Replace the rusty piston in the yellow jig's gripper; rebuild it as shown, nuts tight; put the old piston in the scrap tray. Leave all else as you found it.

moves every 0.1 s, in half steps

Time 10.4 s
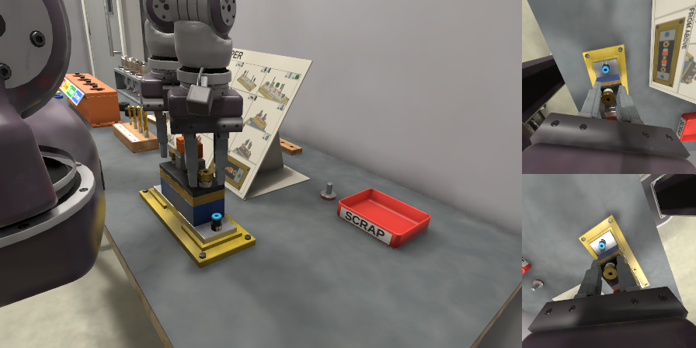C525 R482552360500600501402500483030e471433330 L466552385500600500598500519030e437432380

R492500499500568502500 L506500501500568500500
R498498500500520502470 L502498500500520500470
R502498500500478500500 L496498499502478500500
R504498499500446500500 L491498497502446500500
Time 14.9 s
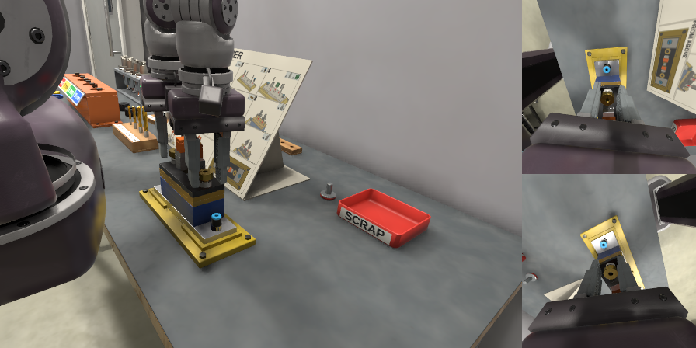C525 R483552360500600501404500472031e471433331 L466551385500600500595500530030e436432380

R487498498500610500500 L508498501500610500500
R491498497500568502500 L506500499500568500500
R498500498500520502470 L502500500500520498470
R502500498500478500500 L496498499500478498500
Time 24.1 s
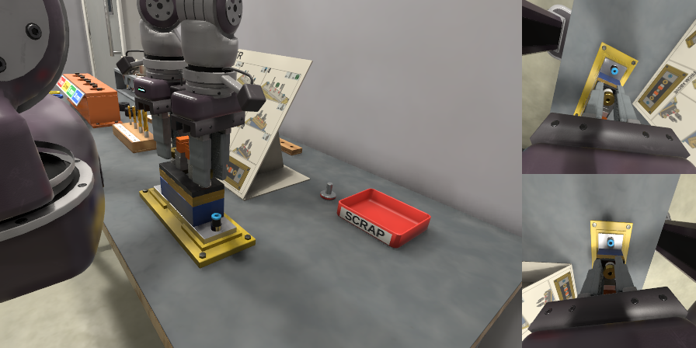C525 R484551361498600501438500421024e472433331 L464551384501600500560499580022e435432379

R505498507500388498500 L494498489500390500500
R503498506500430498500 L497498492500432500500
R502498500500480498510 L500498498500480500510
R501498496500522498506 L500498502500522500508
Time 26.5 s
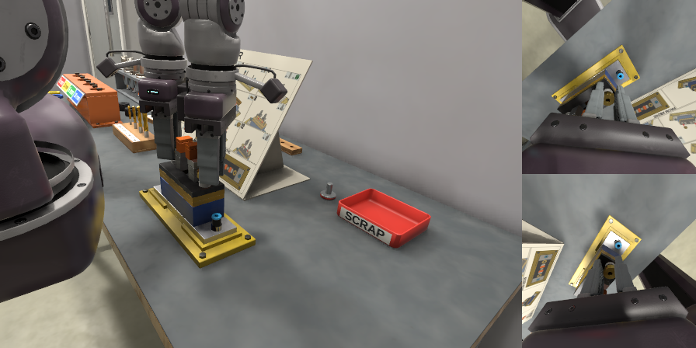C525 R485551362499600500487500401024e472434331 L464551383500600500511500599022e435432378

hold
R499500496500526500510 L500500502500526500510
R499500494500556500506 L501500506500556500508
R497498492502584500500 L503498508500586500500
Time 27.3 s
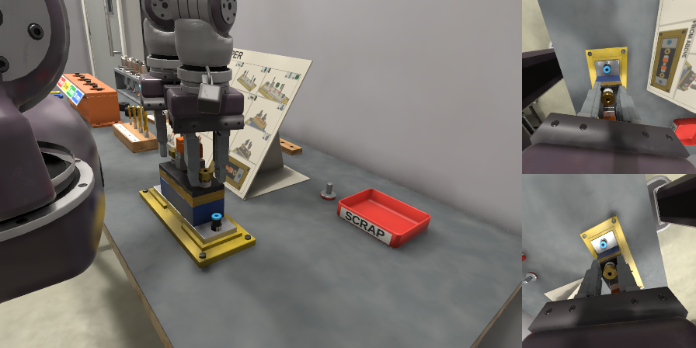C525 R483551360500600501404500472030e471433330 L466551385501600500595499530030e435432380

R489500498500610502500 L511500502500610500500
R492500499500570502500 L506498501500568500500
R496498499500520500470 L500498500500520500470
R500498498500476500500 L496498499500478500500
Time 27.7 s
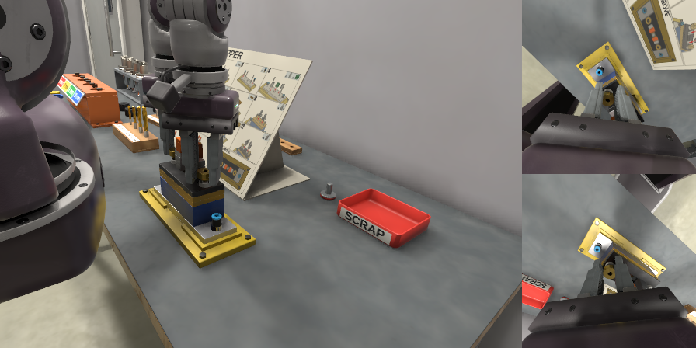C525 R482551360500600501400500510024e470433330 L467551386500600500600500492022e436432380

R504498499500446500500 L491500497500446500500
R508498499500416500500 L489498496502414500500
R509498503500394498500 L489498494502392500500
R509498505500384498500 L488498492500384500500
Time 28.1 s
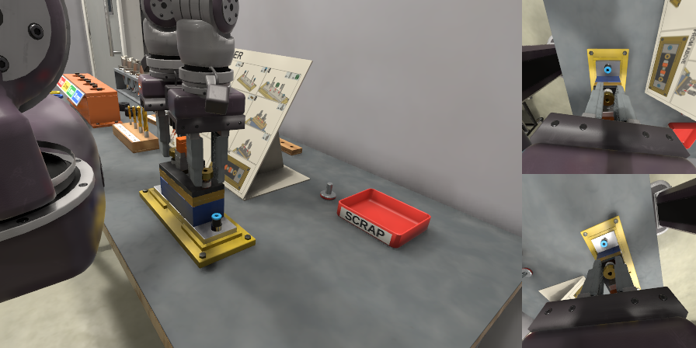C525 R483551360499600501416499446024e471433330 L465551385500600501583499556022e435432380

R509498507500384498500 L490498490500382500500
R507498507500382498500 L494498489500382500500
R505498507500390498500 L496498489500390500500
R503498506500432498500 L499498492500432500500
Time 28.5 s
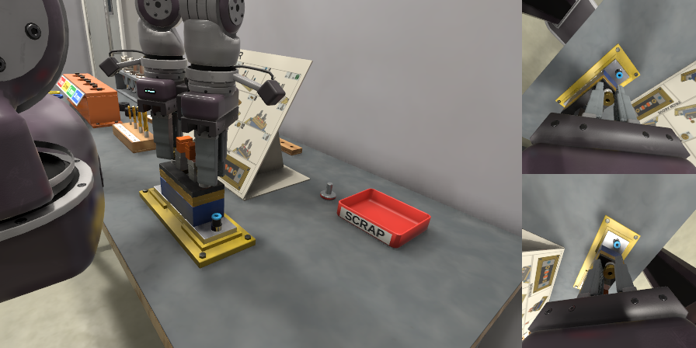C525 R484551362499600500482500402024e472434331 L464551383500600500515500599022e434432379

R502498500500480498510 L500500498500480500510
R499498496500522500506 L500500502500522500508
R499498494500554500500 L501498504500554500500
R495500493500584500500 L503498506500584500500
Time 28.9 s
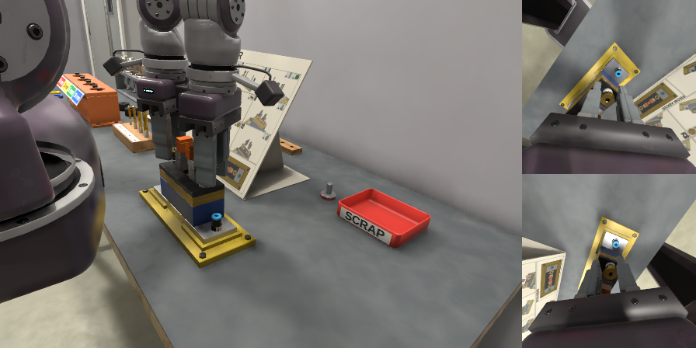C525 R485551362499600500459500409030e472433331 L464551384500600500538500592030e434432379

R492500491502606500500 L503498508500606498500
R490498491502614500500 L505500507500616498500
R488498492500618500500 L507500507500618500500
R489498494500618500500 L509498503500618500500
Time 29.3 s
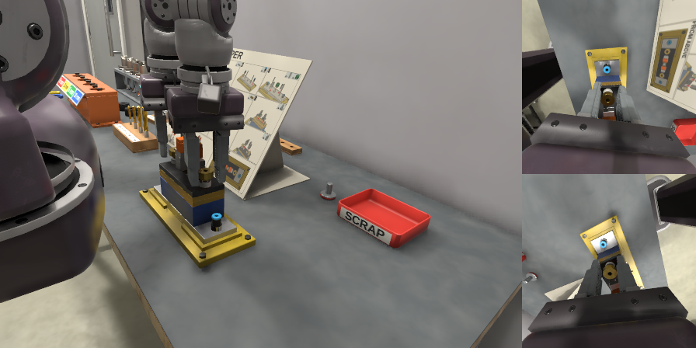C525 R483551360500600501404500472030e471433330 L466551385500600500595500530030e435432380

R489500498500610500500 L510498500500610500500
R492500499500568502500 L506498499500568500500
R496498499500520502470 L500498500500520500470
R502498498500478500500 L496498501500478500500
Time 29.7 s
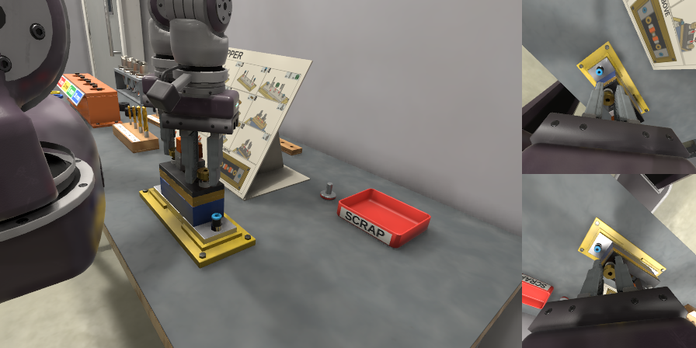C525 R482551360500600501400500510024e470433330 L467551386500600500600500492022e436432380

R504498499500446500500 L492500499502446500500
R508498501500416500500 L489498498502414500500
R509498503500394498500 L489498496500392500500
R509498505500384498500 L489498494500382500500
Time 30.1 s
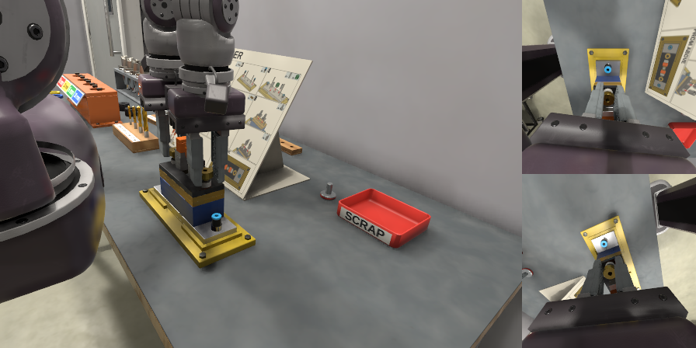C525 R483551360499600501416499446024e471433330 L465551385500600500583500556022e435432380

R509498507500382498500 L490498491500382500500
R507498507500382498500 L492498489500382500500
R505498507500390498500 L494498489500392500500
R503498506500432498500 L497498492500432500500
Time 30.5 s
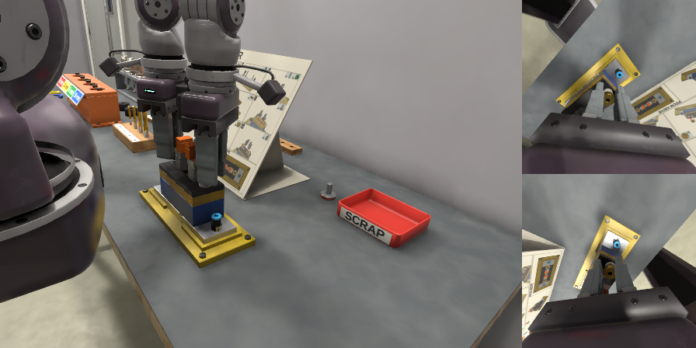C525 R484551362498600500476500403024e472434331 L464551383500600500522500598022e434432379

R500498500500480498510 L500498498500480500510
R499498496500522498506 L500500502500522500508
R499500494500552500500 L501500504500552500500
R497500492500584500500 L501498506500584500500
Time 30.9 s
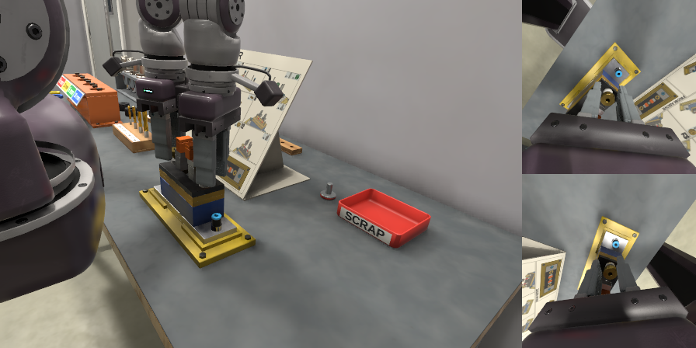C525 R485551362499600500460499408030e472433331 L464551384500600500538500592030e434432379

R492498491500606500500 L506498509500606500500
R490498491502616500500 L508498509500616500500
R491498493502618500500 L507498505500618500500
R489498494500618500500 L509500503500618500500
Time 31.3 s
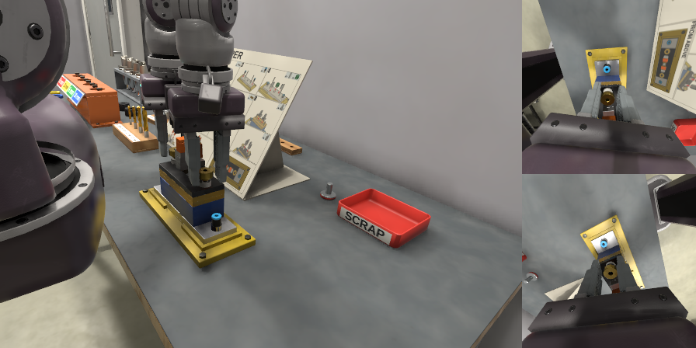C525 R483551360500600501404500472030e471433329 L466551385500600500595500530030e435432380

R487500496500610502500 L508500501500610498500
R492500499500568502500 L506498499500568498500
R496498499500520500470 L500498500500518500470
R500498500500478500500 L496500501500478500500
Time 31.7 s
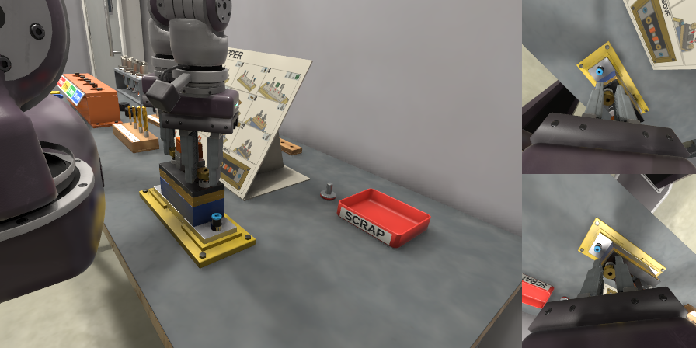C525 R482551360500600501401500510024e470432329 L467551385500600500600500492022e436432380

R504498499500446500500 L492500499500446500500
R508498501500416500500 L489500498502416500500
R509498503498394498500 L489500496502394500500
R509498505500384498500 L489500494500384500500
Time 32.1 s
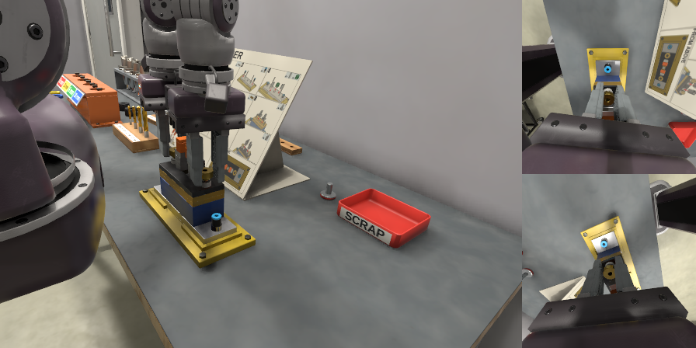C525 R483551360499600500416499446024e471433330 L465551385501600500583499556022e435432380

R507500507500382500500 L490500491500382500500
R506500509500382498500 L492500489500382500500
R504500510500390498500 L494500489500390500500
R503500506500432498500 L497500492500432500500
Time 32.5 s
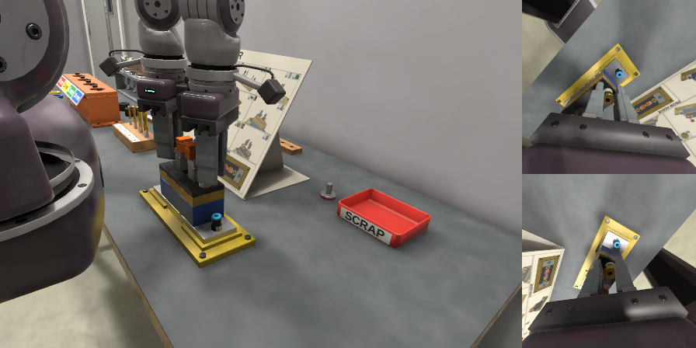C525 R485551362499600500482499402024e472434331 L464551383500600500516500599022e434432378

L497500496500476500500
R500500500500496500500
hold
hold
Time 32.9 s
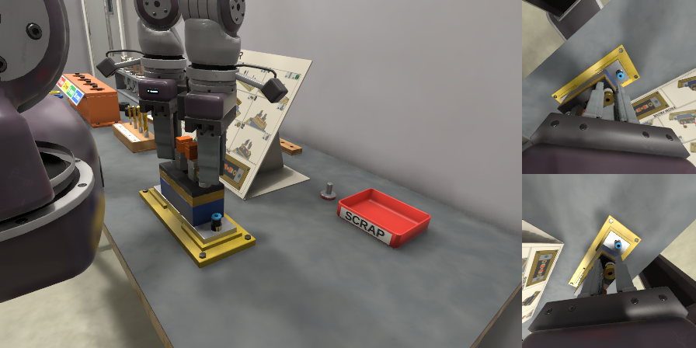C525 R485551362499600500487500401024e472434331 L464551383500600500511500599022e434432378

R499500496500526498510 L498500502500526500510
R499500494500556498507 L501500504500556500508
R497498492502586500500 L503498508500584500500
R492498491502606500500 L506498509500606500500
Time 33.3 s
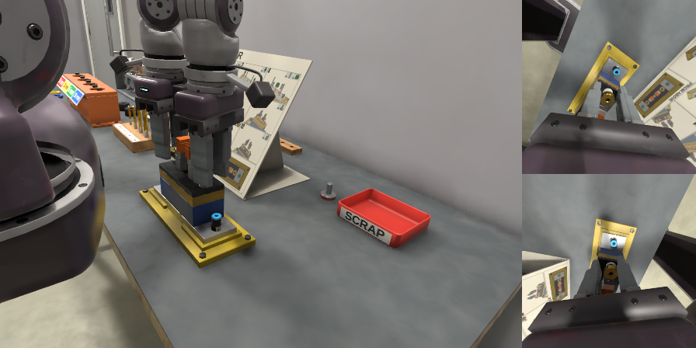C525 R484551361499600501441500419031e471433330 L464551384500600500556500583030e434432379

R490498490500614500500 L507498507500616500500
R488498492500616502500 L507498505500618500500
R487500496502618502500 L509498505500618500500
R489500498500610500500 L511500502500608500500
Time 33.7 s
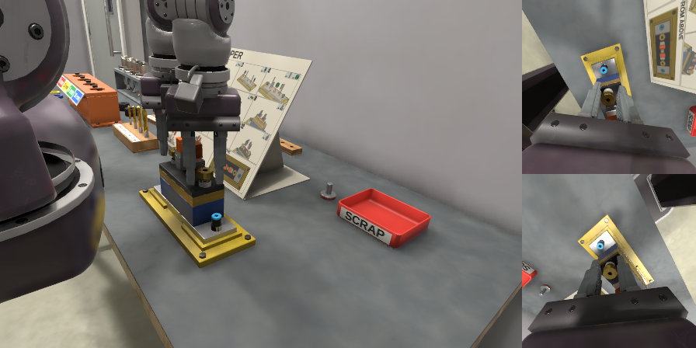C525 R482551360500600501400500493031e470433329 L466551386500600500600500509030e435432380

R494498499500568500500 L506500499500568498500
R496498499500520500470 L500498498500520498470
R500498498500478500500 L496498499500476500500
R504498499500448500500 L494498499500446500500
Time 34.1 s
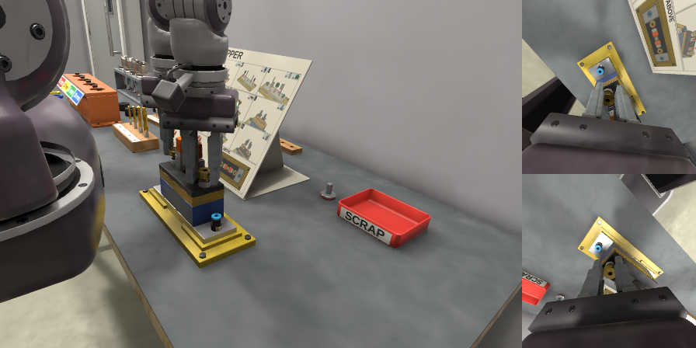C525 R482551360500600501400500505024e470433329 L467551386501600500600499497022e435432380

R508498501500416500500 L489498498500416500500
R511498502500392500500 L489498496500394500500
R509500505500384500500 L489498494500384502500
R509500507500384498500 L490498491500382502500
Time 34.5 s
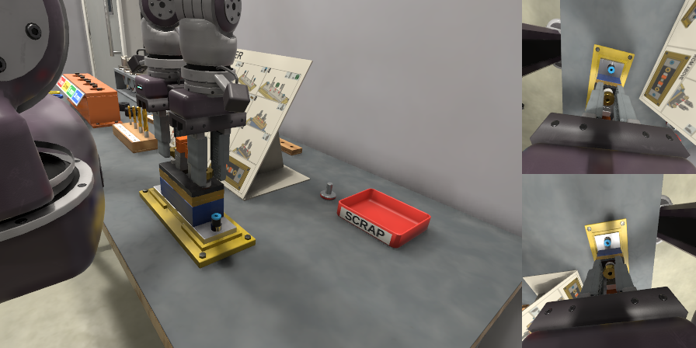C525 R484551361498600501430499428024e471433330 L464551385500600500568500573022e434432379

R507500507500384498500 L494498489502384500500
R506500509500390498500 L496498489500392500500
R503500506500430498500 L497498492500432500500
R502500500500480498510 L500498498500480500510
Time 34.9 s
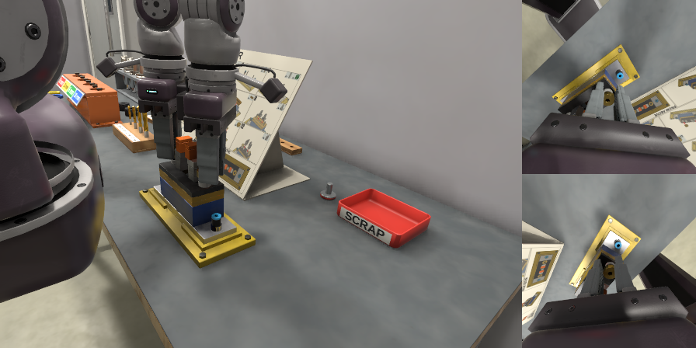C525 R484551362499600500486500401026e472434331 L464551383500600501512499599023e434432378

R501500496500522498507 L500498502500522500508
R499500494502554500500 L501498504500552500500
R495498493502584500500 L501500506500582500500
R492498491500606500500 L503500508500606500500
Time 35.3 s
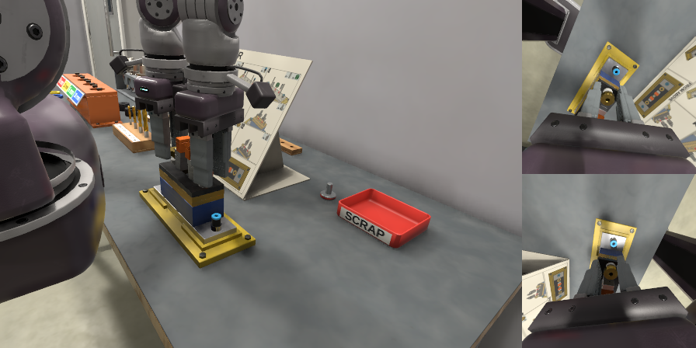C525 R484551361499600501442500419031e471433330 L464551384500600500556499583030e434432379

R490498491500616500500 L507498507498616500500
R489498494500618500500 L509498507500618500500
R487498496500618502500 L509498505500618500500
R487500496502610502500 L508498501500610500500
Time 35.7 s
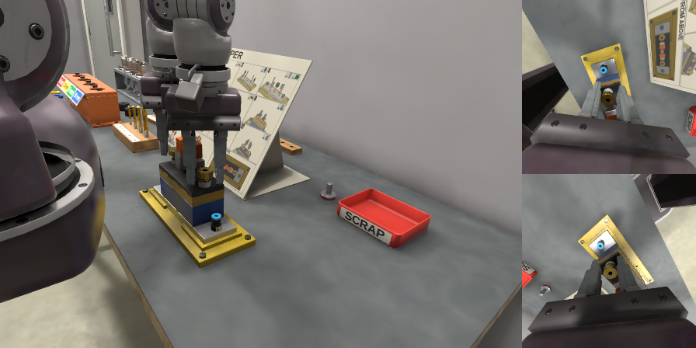C525 R482551360500600501400500493031e470433329 L466551386500600500600500509030e435432380

R493500497502568500500 L506500499500568500500
R498498498500520500470 L502500498500520500470
R500498500500478500500 L496498499500478498500
R504498501500446500500 L492498499500446498500
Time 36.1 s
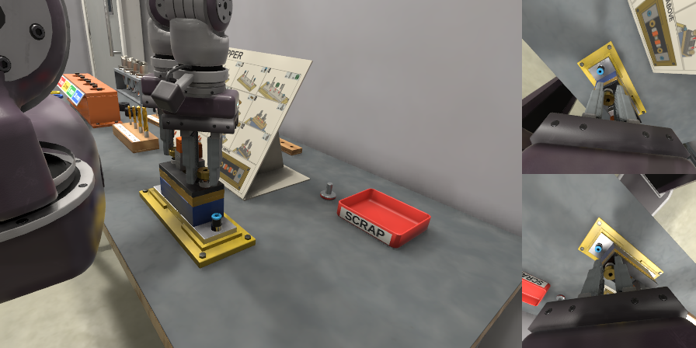C525 R482551359500600501400500500022e470432329 L467551385501600500600499502022e435432380

R507498505500416500500 L489498498500416500500
R509498505500392498500 L489498496500394500500
R509498507500382498500 L489498494500384500500
R508498509500380498500 L490498491500382500500
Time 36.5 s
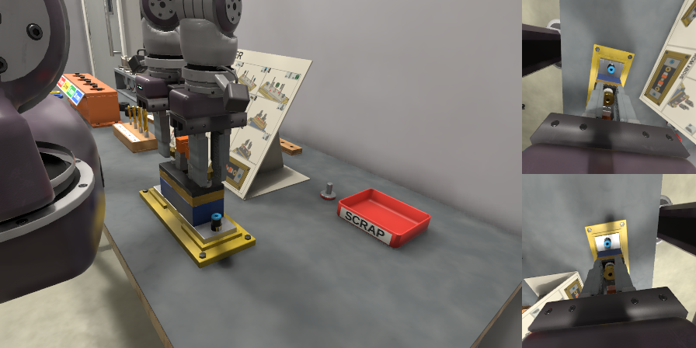C525 R484551360499600500430499429022e471433330 L464551385501600500568500573022e434432379

R504498510500380498500 L492498489502382500500
R502498510500390498500 L494498489500390500500
R499498506500430500500 L497498492500432500500
R498498502500478500510 L500498498500480500510
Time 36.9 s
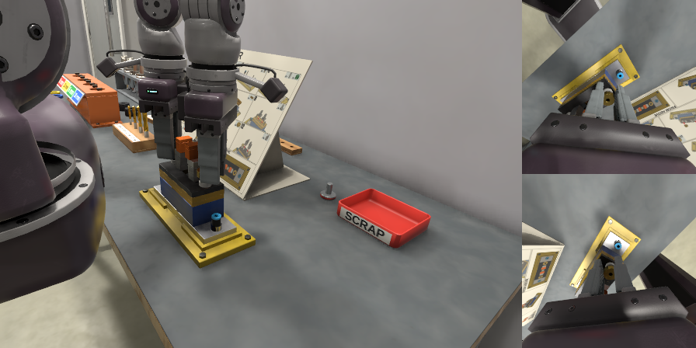C525 R485551362499600500485499401022e472434331 L464551383500600501513499599022e433432378

R497498496502522500508 L500498502500522500508
R497500494502552500500 L499498504500554500500
R494500491500582502500 L501498506500584500500
R492498491500606502500 L503500508500606500500
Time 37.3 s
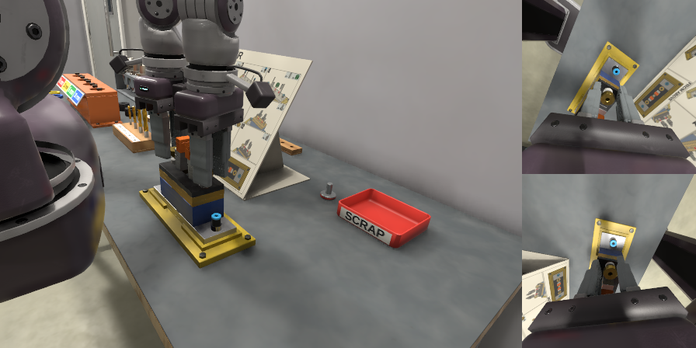C525 R484551361499600500451500413030e471433330 L464551384500600500547499588030e434432379

R490498491500616500500 L505500507500616500500
R491498493500616500500 L507498507500618500500
R489498496500618500500 L511498504500618500500
R487500496500610500500 L510498500500608500500
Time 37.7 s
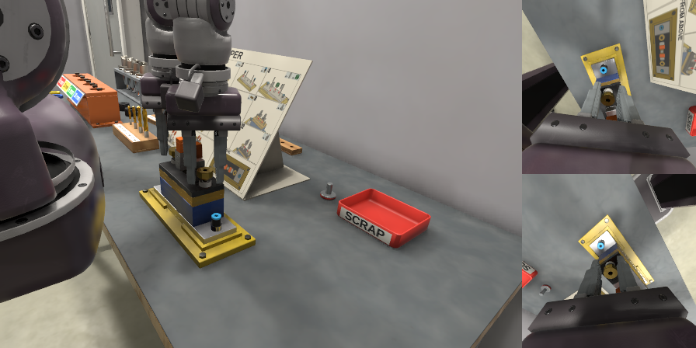C525 R482551360500600501400500493030e470433329 L466551386500600500600500509030e435432380

R491500497502568500500 L506500499500568500500
R498498500502520500470 L500500500500520500470
R502498500500478500500 L496498499500478500500
R504498499498446500500 L494498499500446500500
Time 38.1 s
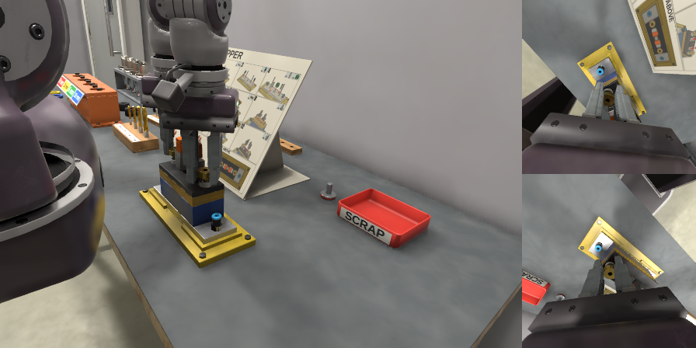C525 R482551360500600501400500500022e470432329 L467551386500600500600500502022e435432380

R506498501498416500500 L489498498500416500500
R509498503500394500500 L489498496502394500500
R509498505500384500500 L489498494502384500500
R507498507500382498500 L490498491500382500500
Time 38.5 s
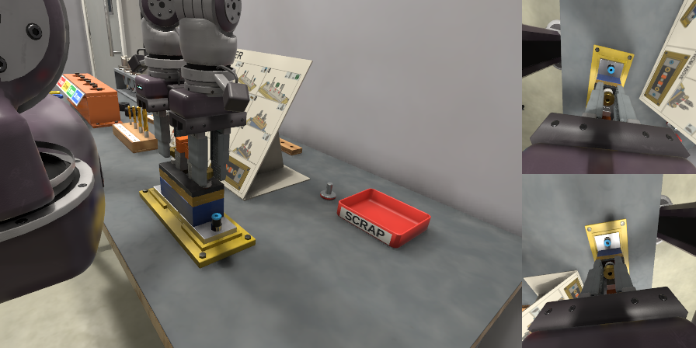C525 R484551361499600501430499429022e471433330 L464551385500600501568500573022e434432379

R505498507500382498500 L494498489500382500500
R503498508500390498500 L496498489500390500500
R503500506500432500500 L499498492500432498500
R500500500500476500500
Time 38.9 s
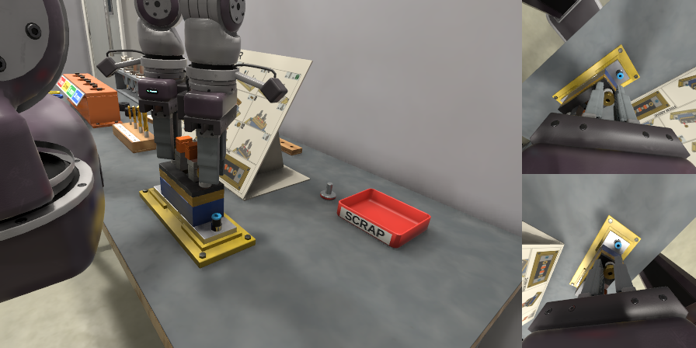C525 R485551362498600500486500401022e472434331 L464551383500600500511500599022e434432378

L500498500500496500500
hold
hold
R499500496500526500510 L500498502500526500510
